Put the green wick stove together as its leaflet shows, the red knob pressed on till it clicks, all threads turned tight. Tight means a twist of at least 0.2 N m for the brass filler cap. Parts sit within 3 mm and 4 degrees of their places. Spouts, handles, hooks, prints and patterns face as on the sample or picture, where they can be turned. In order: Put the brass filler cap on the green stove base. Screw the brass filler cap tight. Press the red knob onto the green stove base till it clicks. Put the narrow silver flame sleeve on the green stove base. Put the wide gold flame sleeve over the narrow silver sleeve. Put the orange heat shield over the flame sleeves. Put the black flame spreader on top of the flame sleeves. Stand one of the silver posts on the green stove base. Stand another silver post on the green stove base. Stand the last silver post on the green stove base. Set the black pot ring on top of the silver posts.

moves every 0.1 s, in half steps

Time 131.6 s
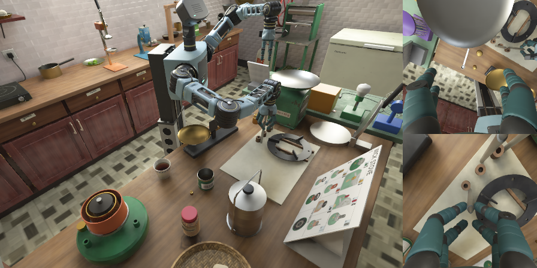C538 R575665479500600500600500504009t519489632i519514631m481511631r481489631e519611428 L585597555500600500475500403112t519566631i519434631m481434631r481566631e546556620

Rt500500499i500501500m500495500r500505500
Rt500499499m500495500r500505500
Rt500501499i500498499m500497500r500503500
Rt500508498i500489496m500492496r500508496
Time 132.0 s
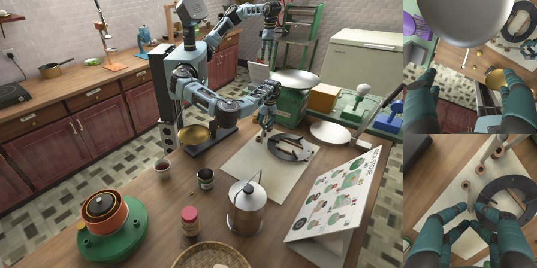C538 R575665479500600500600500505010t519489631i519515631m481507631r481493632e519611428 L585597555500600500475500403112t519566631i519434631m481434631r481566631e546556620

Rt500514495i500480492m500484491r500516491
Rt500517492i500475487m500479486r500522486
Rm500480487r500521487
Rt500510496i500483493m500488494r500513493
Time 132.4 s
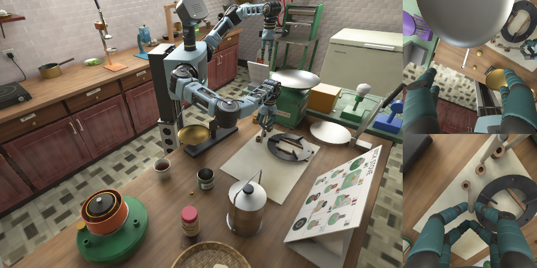C538 R575665479500600500600500505006t519491630i519513631m481505630r481495630e519611428 L585597555500600500475500403112t519566631i519434631m481434631r481566631e546556620

R497488501t500507497i500488495m500492496r500508496
R497474501
R498446499m500492496
R499418496
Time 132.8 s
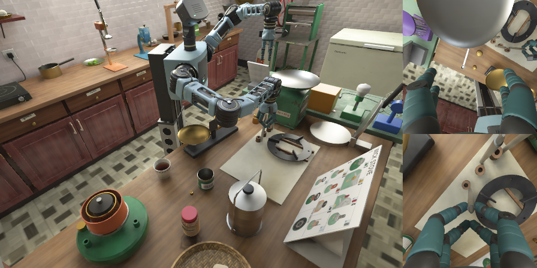C538 R575661479500600500600500505007t519491631i519514631m481506630r481494630e519610428 L585597555500600500475500403112t519566631i519434631m481434631r481566631e546556620

R505386485501506498500t500508497i500486495m500490496r500510496
R512366470501512498500t500510496i500484493m500488494r500512494
R520352456501520498500t500511495i500481492m500486493r500514492e507432498
R526350443500524500500t500513494i500479491m500484491r500516491e503416499 Le503502497
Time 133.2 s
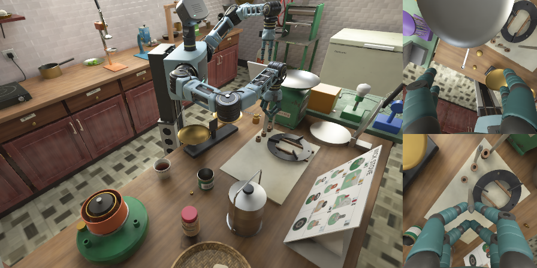C538 R578641475501600500600499499006t519491631i519513631m481506630r481495630e519602427 L585597555500600500475500403112t519566631i519434631m481434631r481566631e546556620

R528358438498526499500t500514493i500477489m500482489r500518489e498408499
R528370438499526497500t500516492i500475487m500480488r500520488e497412503
R524396445499524497500e494426504
R521422454499520497500e496444507
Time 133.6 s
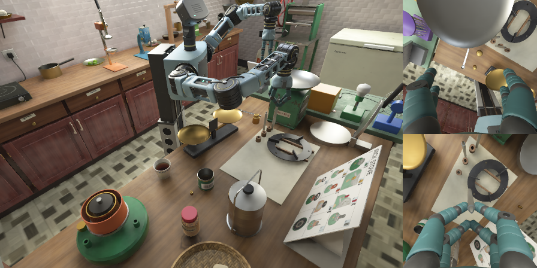C538 R582622465501600500599499485006t519491631i519513631m481505630r481495630e519589427 L585597555500600500475500403112t519566631i519434631m481434631r481566631e546556620

R513452466e496462505
R509476480498508499500e495476503
R504490489e501484504
hold
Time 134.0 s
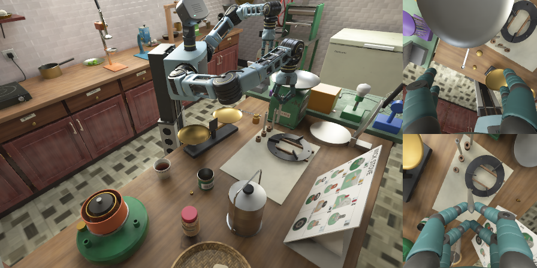C538 R584618462502600499598498480006t519491631i519513631m481505630r481495630e518584427 L585597555500600500475500403112t519566631i519434631m481434631r481566631e546556620

hold
hold
hold
hold
B499496495
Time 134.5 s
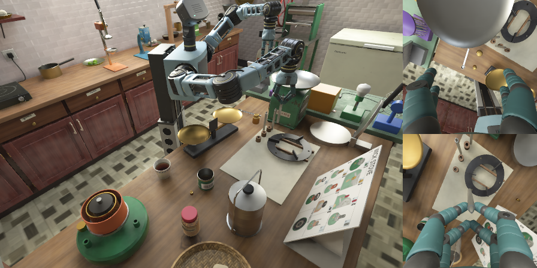C538 R584617462502600499598498480006t519491631i519513631m481505630r481495630e518583427 L585597555500600500475500403112t519566631i519434631m481434631r481566631e546556620

B497488486
B494479475
R493500489503500499500 B491471465
B489464455
